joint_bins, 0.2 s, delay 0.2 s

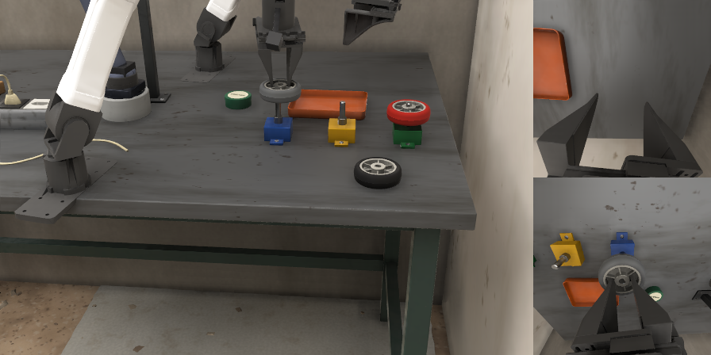R joints 48 29 72 77 83 -64, 336 -28 101, -6 10 -99, -93 -37 2, 26. L joints 0 30 72 83 89 0, 398 294 101, -9 -2 -100, 0 100 -2, 75. Camera 657 -1068 493, -28 84 -47, 95 30 -3

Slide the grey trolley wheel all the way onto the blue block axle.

127 126 133 125 127 127 81 128 128 128 128 128 128 255
